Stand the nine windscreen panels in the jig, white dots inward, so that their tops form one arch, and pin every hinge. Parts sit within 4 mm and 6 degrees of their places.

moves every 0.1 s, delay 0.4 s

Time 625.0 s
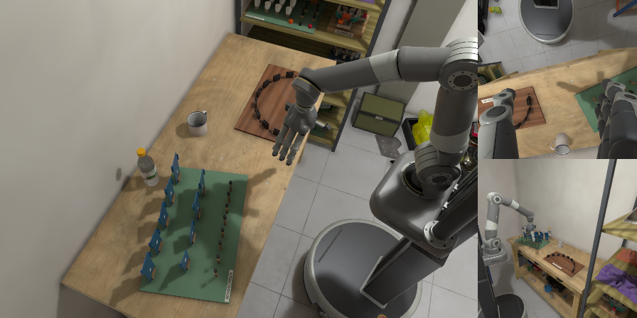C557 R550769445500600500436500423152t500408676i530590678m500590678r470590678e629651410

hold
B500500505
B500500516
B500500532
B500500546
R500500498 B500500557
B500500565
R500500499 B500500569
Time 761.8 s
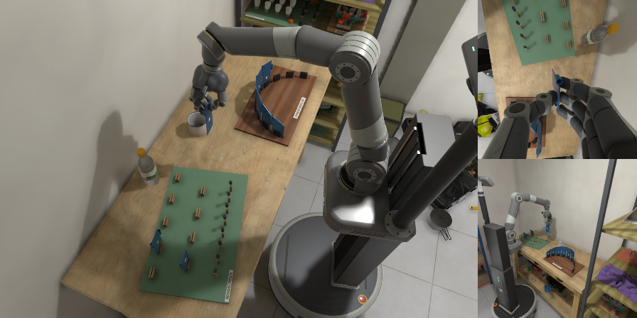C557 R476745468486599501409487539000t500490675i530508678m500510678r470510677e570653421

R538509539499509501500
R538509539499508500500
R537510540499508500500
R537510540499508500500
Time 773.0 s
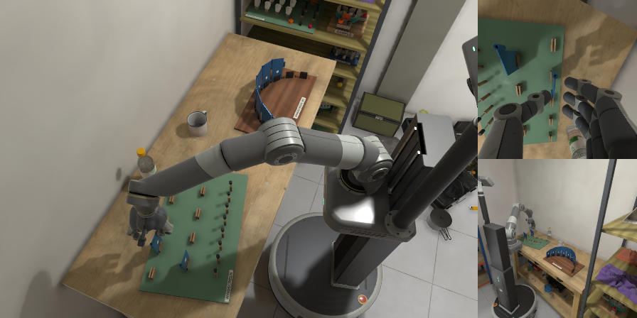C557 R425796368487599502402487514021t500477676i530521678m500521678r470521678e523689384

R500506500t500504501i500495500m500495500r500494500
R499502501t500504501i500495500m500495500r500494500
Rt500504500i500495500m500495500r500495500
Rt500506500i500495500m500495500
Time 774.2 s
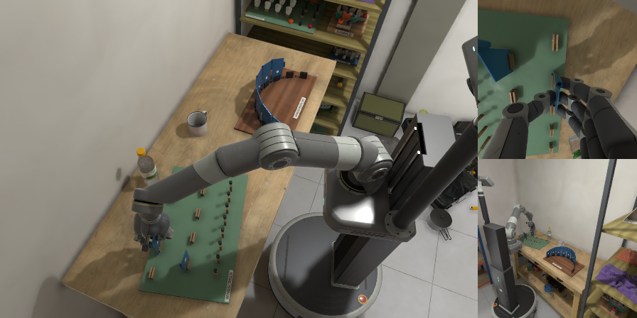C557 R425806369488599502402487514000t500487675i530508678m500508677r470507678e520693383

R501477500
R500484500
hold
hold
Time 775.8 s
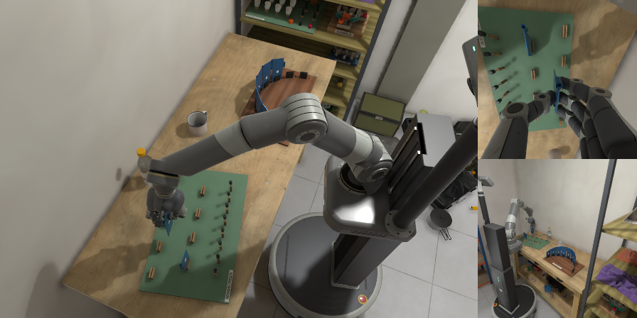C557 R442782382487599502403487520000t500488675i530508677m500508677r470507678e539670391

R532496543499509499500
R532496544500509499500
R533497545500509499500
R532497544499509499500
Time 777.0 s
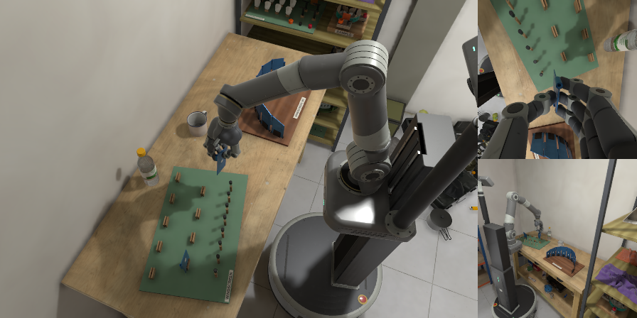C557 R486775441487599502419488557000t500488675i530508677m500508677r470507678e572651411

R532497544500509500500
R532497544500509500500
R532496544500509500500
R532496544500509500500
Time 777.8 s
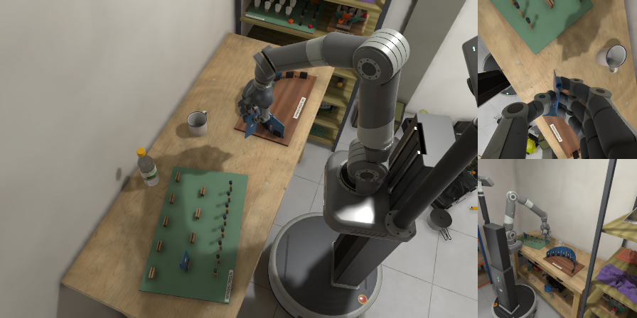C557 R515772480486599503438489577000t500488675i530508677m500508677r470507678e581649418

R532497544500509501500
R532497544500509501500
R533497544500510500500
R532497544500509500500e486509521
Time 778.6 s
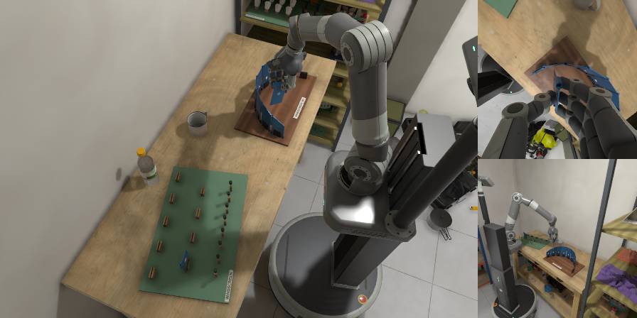C557 R545769520486599504462490592000t500488675i530508677m500508677r470507678e574654432

R529500546500509501500
R527503547500508500500
R524507548501507500500
R519511549501507501500
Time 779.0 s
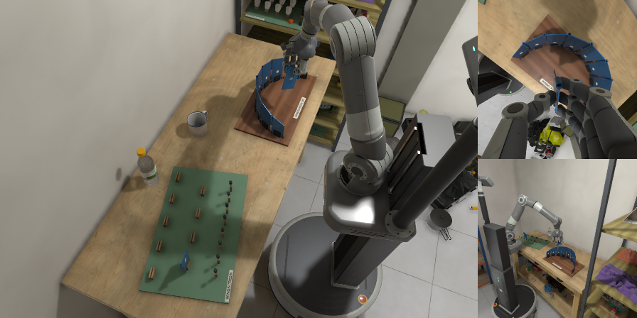C557 R559768540484599505475491596000t500488675i530508677m500508677r470507678e570660446

R510517548501505501500
R502524547501503500500
R496528545501501500500
R492530541
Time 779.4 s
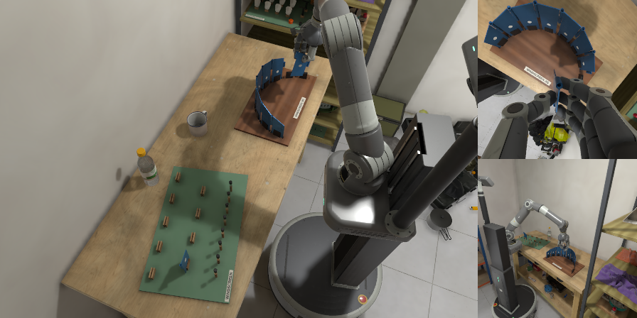C557 R570771561485599507487491599000t500488675i530508677m500508677r470507678e569671464

R492528533
R493524525
R495517516
R497511508
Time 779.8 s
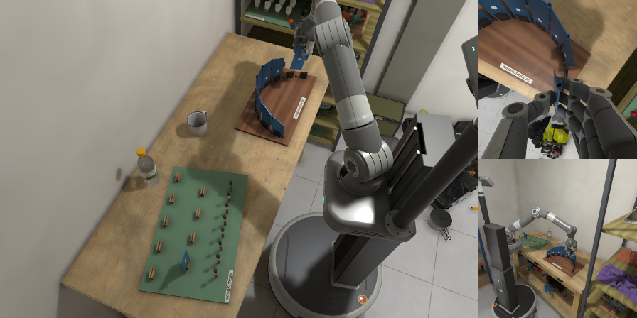C557 R569783582485599506489492599000t500488675i530508677m500508677r470507678e570689482

R497507503
R498504501
R499503500
hold
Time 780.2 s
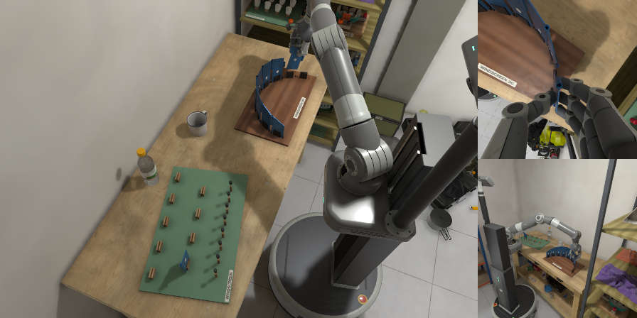C557 R568792590485599507489492599000t500488675i530508677m500508677r470507678e571700489

hold
R500500499
hold
hold
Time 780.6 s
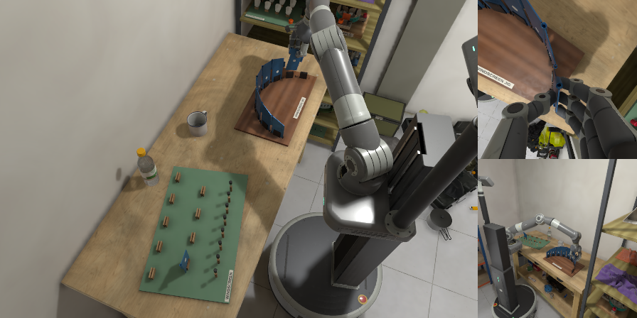C557 R567793590484598508489491599000t500488675i530508677m500508677r470507678e571700489

R500502500
R499506499
R498509499
R497511499
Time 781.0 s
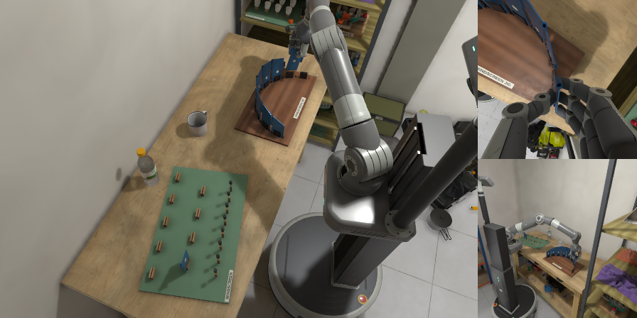C557 R567793590484598508489491599000t500488675i530508677m500508677r470507678e571700489

R497513500
R497514500
R499512500
R500509500500500499500
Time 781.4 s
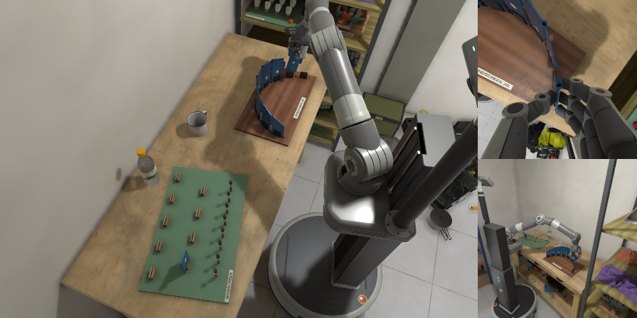C557 R566797589484598508489491599000t500488675i530508677m500508677r470507678e570701490

R500504500501500497500
R498502499501500495500e487503497
R492504498501500491500
R487507498501500489500
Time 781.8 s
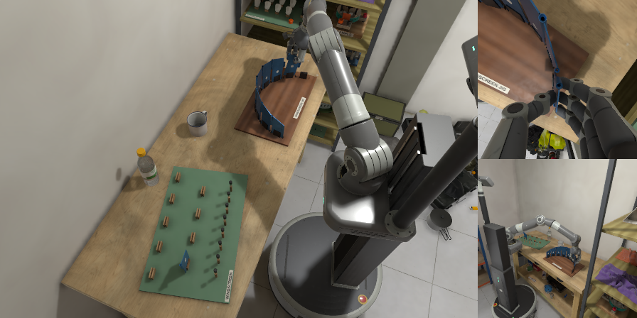C557 R566802590485599507489491599000t500488675i530508677m500508677r470507678e569704491

R490505499501500492500
hold
hold
hold
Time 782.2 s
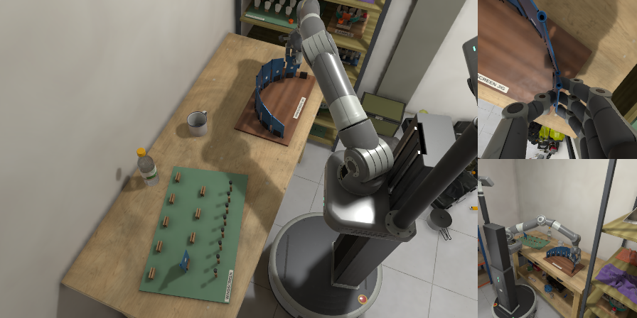C557 R563804589497600509488491599000t500488675i530508677m500508677r470507678e562706489

hold
R500499500t500511495i500494498m500494498r500494498
R500498500t500504498i500498499m500498499r500498499
R500497500t500499500i500501500m500501500r500501500
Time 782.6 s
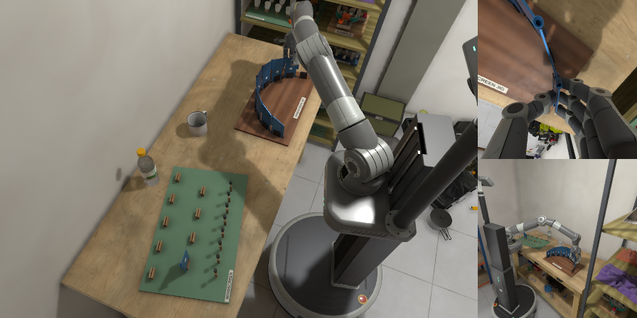C557 R562805589499600509488491599000t500488675i530508677m500508677r470507677e560707488

R500495500t500498500i500502500m500502500r500502500
R500491499t500497500i500503500m500503500r500503500
R500484499t500496500i500504500m500504500r500504500
R499468499t500489500i500511500m500511500r500512500
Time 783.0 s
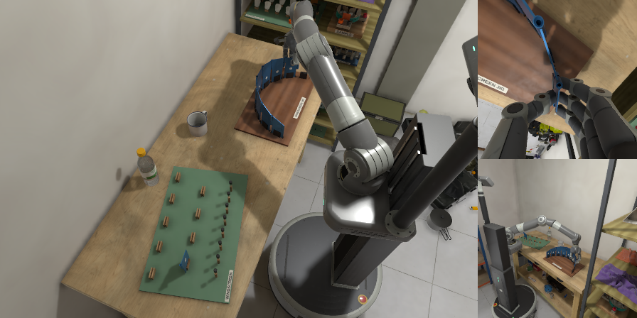C557 R562804589499600509488491599000t500487675i530509678m500508678r470507678e560707488

R499453499t500491500
R498446496t500494500i500508500m500508500r500509500
R496447491500499500500
R492451482500497500500
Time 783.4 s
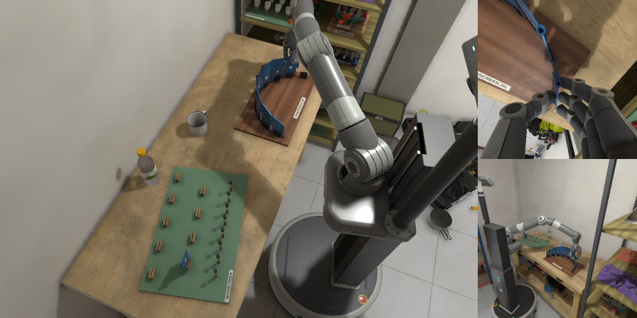C557 R562796589499600510488490599008t500482676i530513678m500513678r470512678e561703486

R488457472499495500500m500501500
R483468462499494499500
R479479455500493499500e487466459
R477491452500492500500
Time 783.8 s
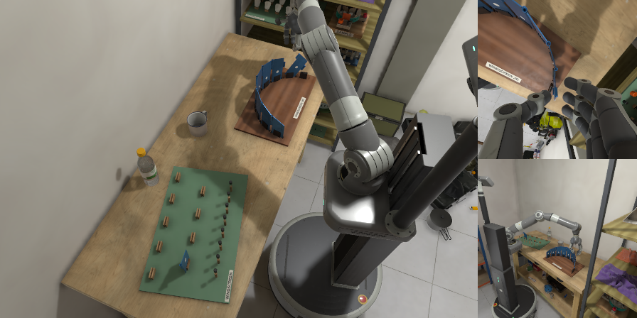C557 R560773585499599510486490598021t500476676i530521678m500521678r470521678e561691479

R476499450499492500500
R477504450499492499500
R477507450499492499500
R476508450499493500500
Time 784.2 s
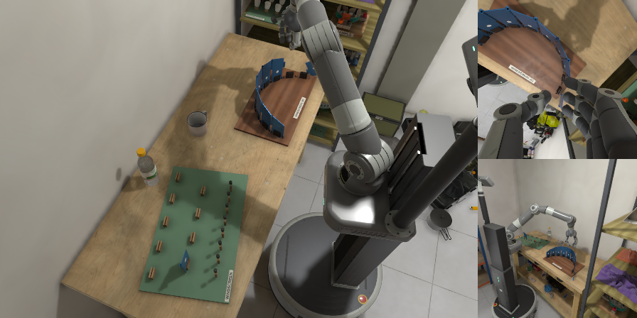C557 R551763566497599511475489596022t500476676i530521678m500521678r470521678e557676462

R477507450499493500500
R478507450499492500500
R477507450499492500500
R477507451500492500500
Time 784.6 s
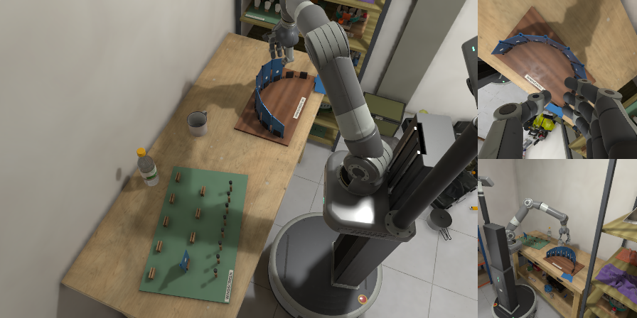C557 R541765544497599510464489593022t500476676i530521678m500521678r470521678e558665444

R477507451500492500500
R477507450499492500500
R477507451499492500500
R476507451499492500500
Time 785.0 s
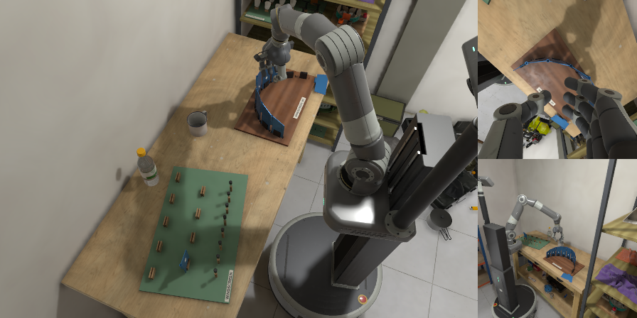C557 R531768521495599510453489587022t500476676i530521678m500521678r470521678e563657430

R477507450499492500500e509494481
R477507450500492500500
R477507451500492500500
R477507451499492500500
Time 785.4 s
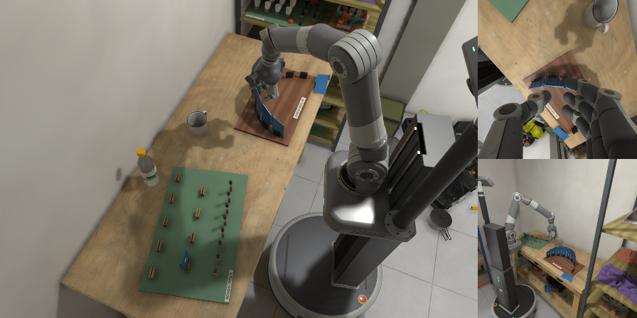C557 R520772499494599509442489581022t500476676i530521678m500521678r470521678e569653420

R477507451499492500500
R477507450500492500500
R477507450500492501500
R477507451499492500500
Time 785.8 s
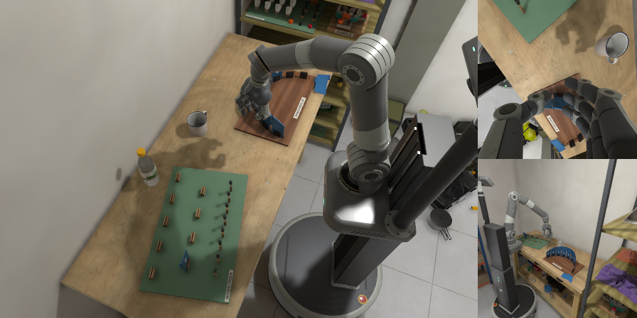C557 R510775477493599509433489573022t500476676i530521678m500521678r470521678e573651414

R477507452499492500500
R477507451500492501500
R477507450500493501500
R477507450499493500500
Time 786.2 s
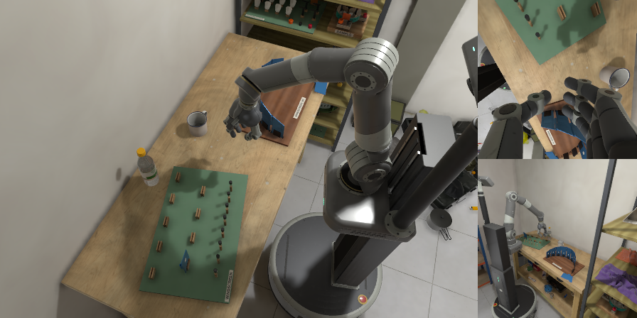C557 R499778455492599508424489564022t500476676i530521678m500521678r470521678e574651409

R476507451499492500500
R477507451499492501500
R478507451500492501500
R478506451500492501500
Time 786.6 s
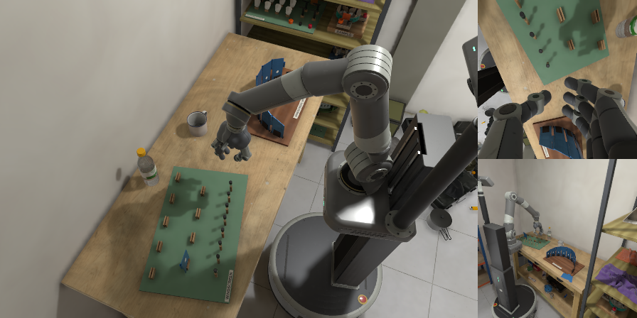C557 R489781433491599507417489555022t500476676i530521678m500521678r470521678e570652404

R477507451499492500500
R477507451499492500500
R477507451500492501500e484511479
R477507451500492501500e484512478
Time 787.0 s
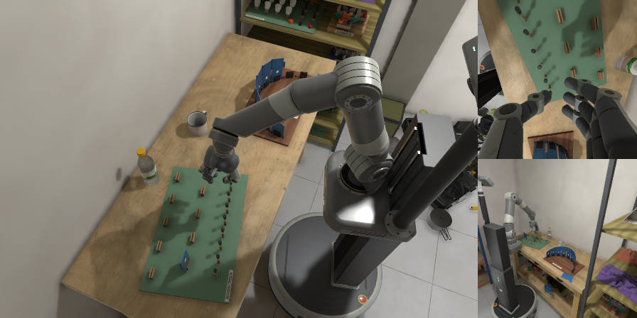C557 R479784410490599506411488544022t500476676i530521678m500521678r470521678e563655397

R477507450499492501500e483514479
R477508451499492501500
R477508451499492501500
R477509452500492501500
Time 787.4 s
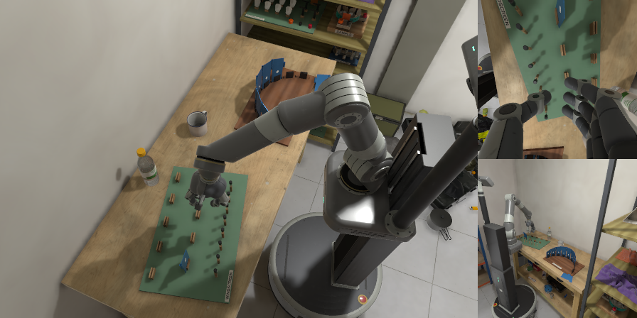C557 R468788388489599505406488533022t500476676i530521678m500521678r470521678e555660388

R478511455500493501500
R482513462499494501500
R487514471499495501500
R492512484
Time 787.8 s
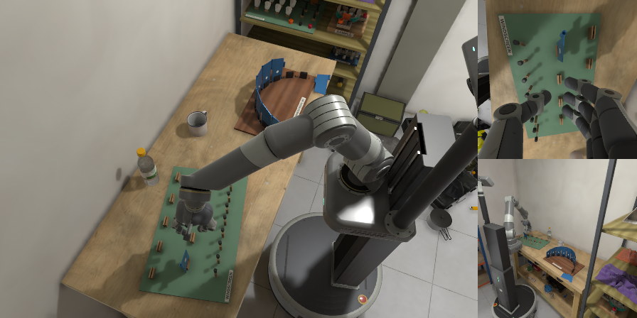C557 R458791366488599503403488521022t500476676i530521678m500521678r470521678e547668379

R496510493
R499506498
hold
hold
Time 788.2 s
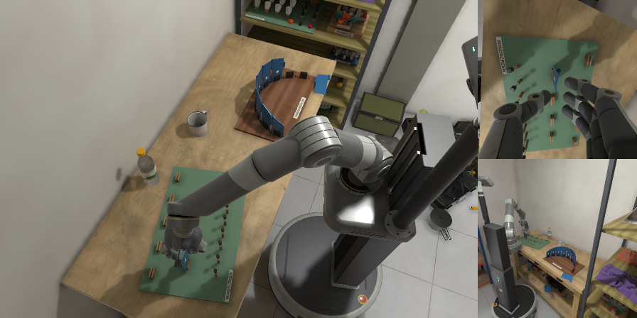C557 R452797353488599502402488514022t500476676i530521678m500521678r470521678e541675372

hold
R499513500t500504500i500496500m500497500r500496500
R498526500i500495500m500496500
R499528500t500504500m500496500r500496500
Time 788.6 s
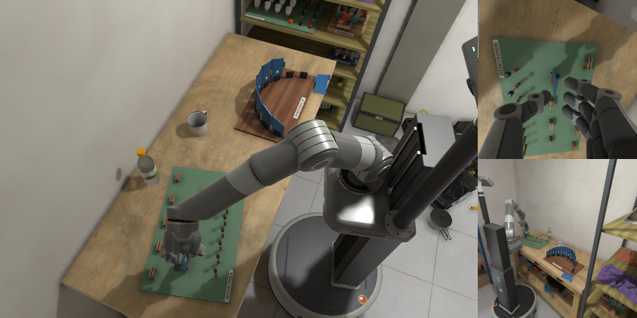C557 R451799352487599502402487514022t500476676i530521678m500521678r470521678e540676372

R500522500t500504500i500495500m500496500r500495500
R502513500t500504500i500495500m500496500
R501506500t500504500i500495500m500496500r500496500
Rt500504500i500495500m500496500r500495500
